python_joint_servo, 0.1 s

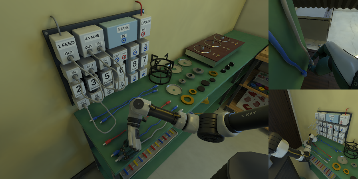R joints 21 16 81 76 -98 -145, 491 -151 824, 55 56 -62, -72 69 0, 3, tips 15 32 124, 16 58 126, 7 44 65, -9 41 58, -21 40 53. Torso joints 374. Base. Camera 388 119 1481, 15 -73 -67, -98 -21 1
arm.servo_j([0.374, 0.281, 1.422, 1.333, -1.707, -2.536])
arm.gripper.move(0.003)
arm.move_thumb(0.015, 0.032, 0.124)
arm.move_index(0.016, 0.058, 0.126)
arm.move_middle(0.007, 0.044, 0.065)
arm.move_ring(-0.009, 0.041, 0.058)
arm.move_little(-0.021, 0.040, 0.053)
torso.move(0.374)
base.move(0.000, 0.000, 0.000)

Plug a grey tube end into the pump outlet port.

arm.servo_j([0.350, 0.326, 1.551, 1.375, -1.678, -2.399])
arm.gripper.move(0.001)
arm.move_thumb(0.016, 0.046, 0.120)
arm.move_index(0.018, 0.044, 0.121)
arm.move_middle(0.007, 0.044, 0.064)
arm.move_ring(-0.010, 0.041, 0.057)
arm.move_little(-0.021, 0.041, 0.052)
